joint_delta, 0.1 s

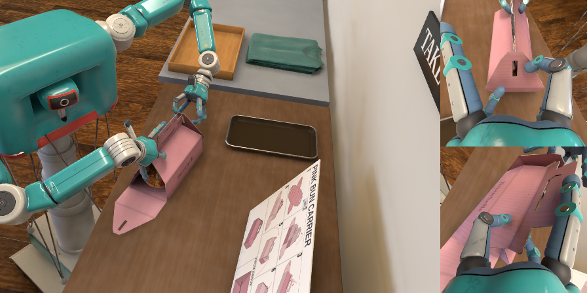R joints 60 18 -50 93 87 -66 55, 385 112 121, -21 74 -64, 96 28 1, 13, tips 0 -13 121, 88 0 115, 0 13 121, -87 0 116. L joints 58 105 -82 128 -22 31 -138, 342 288 125, 22 -78 -58, -57 -59 57, 48, tips 0 31 113, 95 0 110, 0 -30 111, -95 0 110. Torso joints 402. Base. Camera 1077 -527 975, -44 61 -66, 77 63 8

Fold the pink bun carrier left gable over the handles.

R494503493512488504506487t500502499i500500500m500497499r500500500 L501499500500498499502501t500500500i501500499m500500500r498500498
